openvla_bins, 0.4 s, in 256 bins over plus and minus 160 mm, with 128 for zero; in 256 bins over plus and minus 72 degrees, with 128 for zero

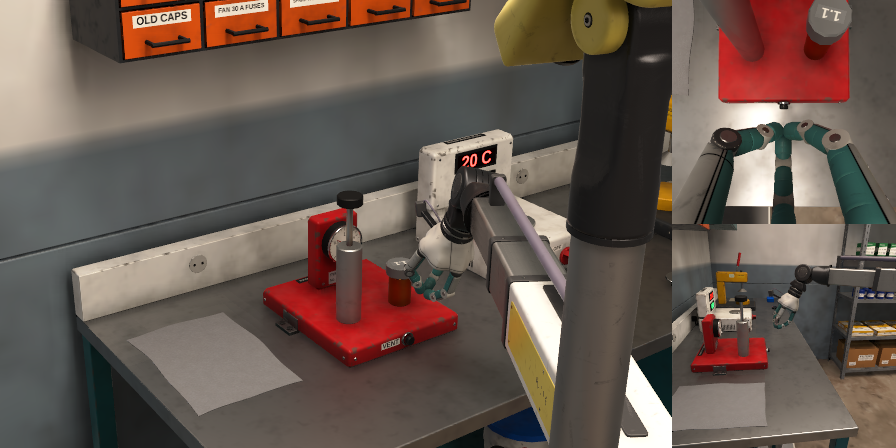R 159 113 1835, -27 67 69, 96 17 21, 1, tips 0 -10 144, 7 4 144, -7 3 145. Camera 978, 1 -92 -40

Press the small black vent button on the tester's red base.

128 157 140 128 128 128 28 128 146 117 107 116 110 149 116 110
